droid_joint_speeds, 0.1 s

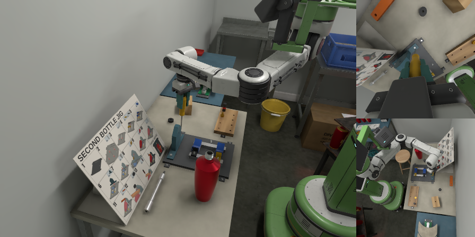R joints -69 81 92 98 -81 -89 0, 771 140 200, 0 0 -100, -50 -87 0, 27. Torso joints 496. Base. Camera 530 1092 797, 22 -79 -57, -96 -29 4

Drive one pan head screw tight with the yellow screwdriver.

[-0.03, -0.06, 0.05, -0.02, 0.06, 0.04, 0.04, 1.00, 0.001, 0.000, 0.000, 0.00]
